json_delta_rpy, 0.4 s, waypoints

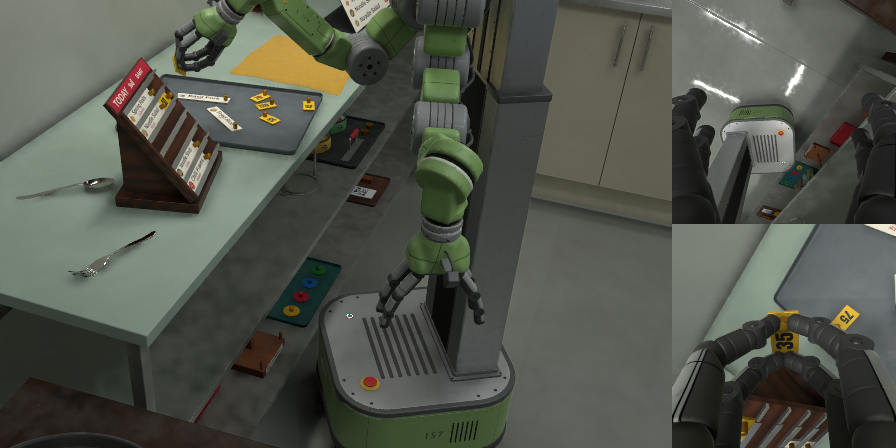R 533 -218 185, 62 -22 -75, -78 -28 -56, 4, tips 19 -10 146, 18 10 147, -18 5 145, -18 -6 145. L 186 583 90, 0 0 -100, 100 -8 0, 126, tips 18 74 147, 18 -74 147, -18 -74 147, -18 74 147. Base. Camera 549 1551 927, -17 -81 -56, -98 18 4

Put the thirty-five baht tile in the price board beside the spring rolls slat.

{"right": {"position": {"x": 13.9, "y": 80.9, "z": 28.4}, "rotation": {"roll": 14.9, "pitch": -15.9, "yaw": -18.3}, "grip": 0.00, "thumb": {"thumb_x": 0.0, "thumb_y": 12.9, "thumb_z": -6.0}, "index": {"index_x": 0.0, "index_y": -18.9, "index_z": -8.9}, "middle": {"middle_x": 0.0, "middle_y": -14.9, "middle_z": -7.8}, "ring": {"ring_x": 0.0, "ring_y": 14.8, "ring_z": -7.8}}, "left": {"position": {"x": -0.3, "y": 0.1, "z": 0.0}, "rotation": {"roll": -0.2, "pitch": 0.1, "yaw": -0.8}}, "base": {"forward": 0.0, "left": -0.1, "turn_left": -0.1}}
